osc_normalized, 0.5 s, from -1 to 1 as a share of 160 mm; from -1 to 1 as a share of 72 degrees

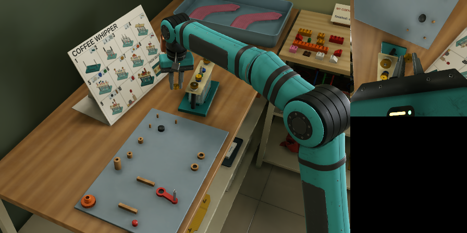R 560 -578 139, 0 1 -100, 96 29 1, 20. Camera 458 527 980, 7 -74 -67, -100 -10 1

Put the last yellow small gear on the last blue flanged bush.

[-0.357, -0.556, 0.302, -0.001, 0.004, -0.270, 1.00]
